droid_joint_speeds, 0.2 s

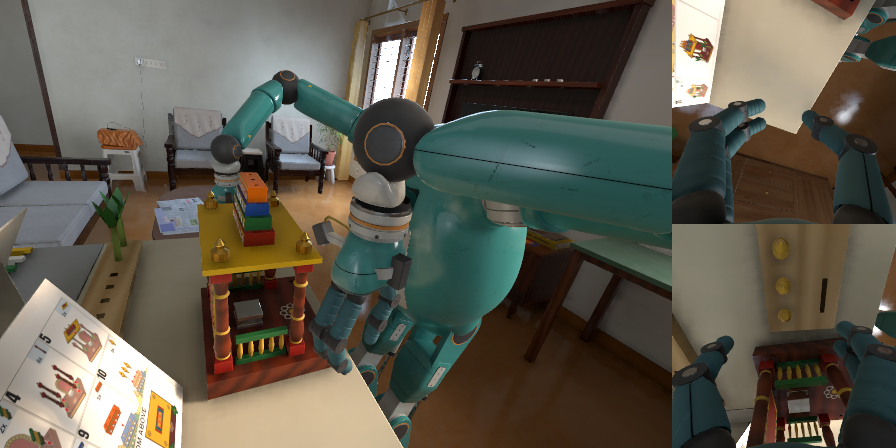R joints 117 63 -120 101 -70 57 51, 471 -238 148, -2 0 -100, -100 4 2, 114, tips 0 -66 145, 12 65 147, -12 65 146. L joints 90 95 -69 119 -74 89 -114, 381 339 273, 0 0 -100, -93 -36 0, 40, tips 0 29 145, 12 -28 146, -12 -28 146. Torso joints 471. Base. Camera 541 579 539, -40 -83 -38, -92 38 12

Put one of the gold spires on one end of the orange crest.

[-0.18, -0.17, -0.16, -0.07, -0.13, -0.32, 0.07, 0.09, 0.000, 0.000, 0.000, 0.000, 0.000, 0.000, 0.000, 0.000, 0.000, 0.02, 0.02, 0.02, 0.01, 0.01, 0.01, 0.01, 0.69, 0.000, 0.000, 0.000, 0.000, 0.000, 0.000, 0.000, 0.000, 0.000, -0.005, 0.000, 0.000, 0.00]
